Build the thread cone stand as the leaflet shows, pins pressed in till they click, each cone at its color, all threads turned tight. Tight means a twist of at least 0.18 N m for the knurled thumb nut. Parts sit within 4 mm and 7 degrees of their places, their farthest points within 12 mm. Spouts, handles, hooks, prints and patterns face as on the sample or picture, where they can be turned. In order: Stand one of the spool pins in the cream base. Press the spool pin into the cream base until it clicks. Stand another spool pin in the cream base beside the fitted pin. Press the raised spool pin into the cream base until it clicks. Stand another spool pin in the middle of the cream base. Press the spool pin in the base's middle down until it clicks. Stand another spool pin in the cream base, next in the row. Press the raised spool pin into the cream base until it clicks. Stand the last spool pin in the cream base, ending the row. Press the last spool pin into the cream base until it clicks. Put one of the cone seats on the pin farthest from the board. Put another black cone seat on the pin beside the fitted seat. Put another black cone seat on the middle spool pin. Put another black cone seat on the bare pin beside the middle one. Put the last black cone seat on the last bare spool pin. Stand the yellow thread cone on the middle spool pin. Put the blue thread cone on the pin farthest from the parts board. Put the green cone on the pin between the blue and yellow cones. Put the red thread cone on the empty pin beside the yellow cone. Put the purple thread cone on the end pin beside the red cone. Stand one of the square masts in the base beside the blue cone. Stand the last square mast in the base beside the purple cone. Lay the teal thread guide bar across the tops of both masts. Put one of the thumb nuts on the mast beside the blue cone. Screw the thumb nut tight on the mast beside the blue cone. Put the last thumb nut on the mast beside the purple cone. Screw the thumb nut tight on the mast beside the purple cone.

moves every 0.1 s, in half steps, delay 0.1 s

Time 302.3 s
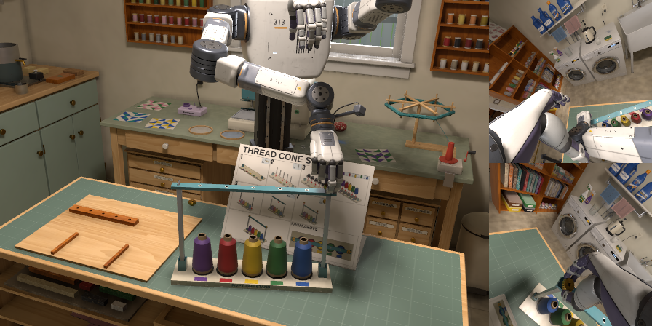C524 R557637530500600500500500400018t515530624i524563625m506564625r490541558l478541553e480572585 L534551554500600500484500599096t515512623i521394624m504394625r487393622l472396602e605526609

R503500499499612502500m500492497r500501498
R503500499502604501500e622510525
R502500501502582501500
R501500503502554501500t501510497i499495498m500495498
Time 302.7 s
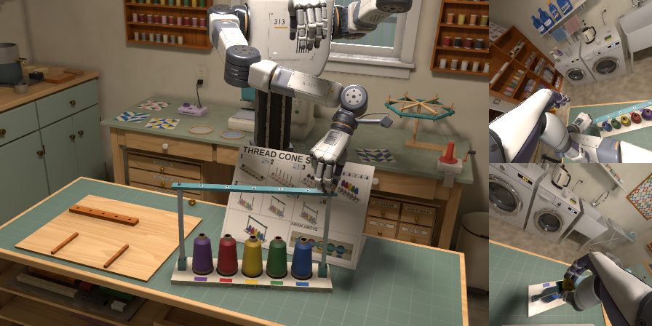C524 R558637530501600500428500430018t515530624i524563625m506563625r490542556l478542551e504575588 L535551554500600500484500599096t515512623i521394624m504394625r487393622l472396602e605526608

Rt500502500i500499500m500499500
Rt500498500i500502500m500502500
R497500501500496500500t500496500i500504500m500504500
R500500500500486500500t500495500i500506500m500506500r500499502l500499501
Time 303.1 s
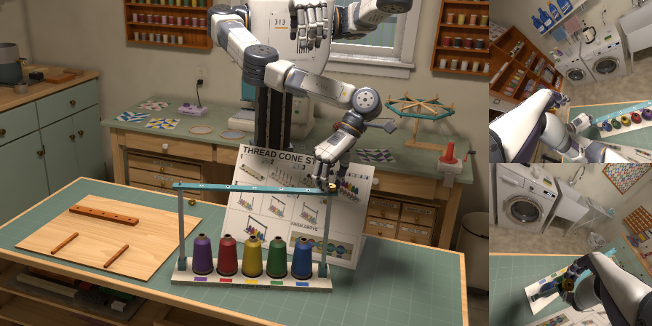C524 R558637530500600500414500449021t515528624i524564626m506564626r490542556l478542551e513575591 L535550554500600500484500599096t515512623i521394624m504394625r487393622l472396602e605526609

R500500500500462500500t500496500i500505500m500505500r500499504
R500500500500436500500t500498500m500502500r499501505l501498505
R498500499500412500500r500499506l501499504e398484474
R497500501500396500500r500499504l501498504
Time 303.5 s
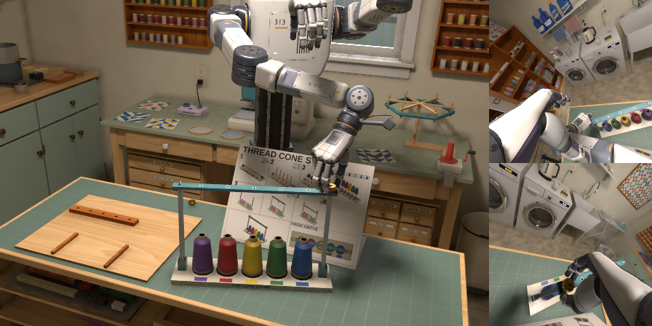C524 R558637530500600500431500428031t515523624i524570625m506570626r490541560l478540553e503575588 L535550554500600500484500599096t515512623i521394624m504394625r487393622l472396602e605526609

R496500502501392498500r500499503l500499503
R499500502501390498500r500500502e399486494
R500498500500388500500r500500502l500500502
R500498500500396500500e431486503
